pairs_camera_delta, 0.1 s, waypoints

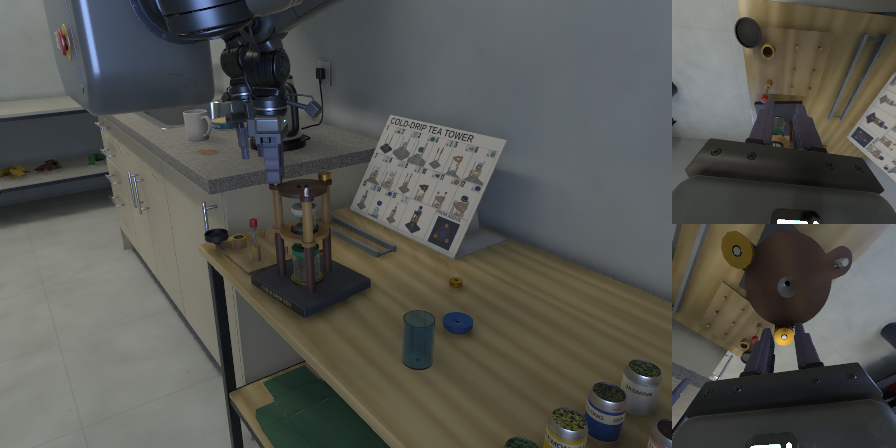R -122 -99 1047, 3 93 38, -6 38 -92, 30. L -194 -167 1228, 11 97 23, 88 -20 43, 28. Base. Camera 1312, -2 -93 -38

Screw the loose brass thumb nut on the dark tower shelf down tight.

R: position x=+0 y=+0 z=+0 rotation rx=+0.3 ry=-0.2 rz=+0.1 grip=+6 | L: position x=+1 y=+0 z=+0 rotation rx=+0.6 ry=+0.2 rz=+0.3 | base forward=+0 left=+0 turn_left=+0.0
